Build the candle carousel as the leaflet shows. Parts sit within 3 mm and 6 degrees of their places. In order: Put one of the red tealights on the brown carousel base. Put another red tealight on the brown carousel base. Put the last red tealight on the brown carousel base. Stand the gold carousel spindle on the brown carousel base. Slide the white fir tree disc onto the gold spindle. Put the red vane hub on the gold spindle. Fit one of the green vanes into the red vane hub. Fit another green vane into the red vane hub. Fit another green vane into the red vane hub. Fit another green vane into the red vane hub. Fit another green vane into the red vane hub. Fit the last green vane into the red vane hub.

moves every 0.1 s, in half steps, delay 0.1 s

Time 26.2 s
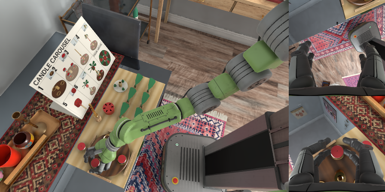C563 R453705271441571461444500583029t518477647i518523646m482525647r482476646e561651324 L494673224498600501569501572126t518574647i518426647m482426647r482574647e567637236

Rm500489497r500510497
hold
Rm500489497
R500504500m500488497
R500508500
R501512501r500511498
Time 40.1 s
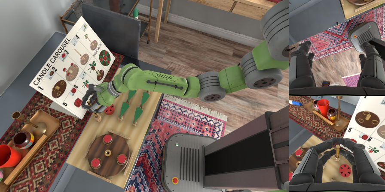C563 R447673326425564482476499597000t518494646i518507646m482512647r482491647e569650337 L494673224498600501569501572126t518574647i518426647m482426647r482574647e567637236

R510460482
R517468466
R525478449i500497499
R532484430
R536492418t500503500i500496499
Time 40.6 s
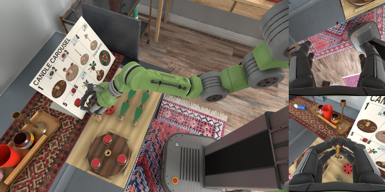C563 R451664317425564482476499597000t518494646i518507646m482512647r482490647e572649334 L494673224498600501569501572126t518574647i518426647m482426647r482574647e567637236

R539496412
R541500409t500503499
R540500410
R536500418e504506482 Le497494500
R532504430
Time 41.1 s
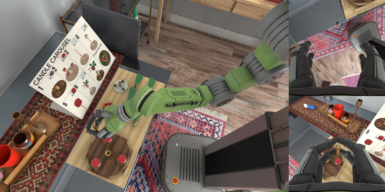C563 R461663292425564482476499597000t518494646i518507646m482512647r482490647e576650330 L494673224498600501569501572126t518574647i518426647m482426647r482574647e567637236

R523512450
R514518469
R508516486
hold
Rt500502499i500497499
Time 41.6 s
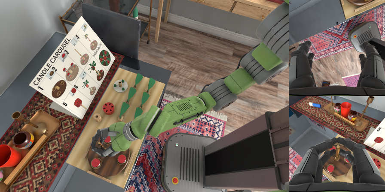C563 R465666282425564482476499597000t518494646i518507646m482512647r482490647e577651328 L494673224498600501569501572126t518574647i518426647m482426647r482574647e567637236

Ri500497499
Ri500497498
hold
hold
R503508500503500500500i500496499
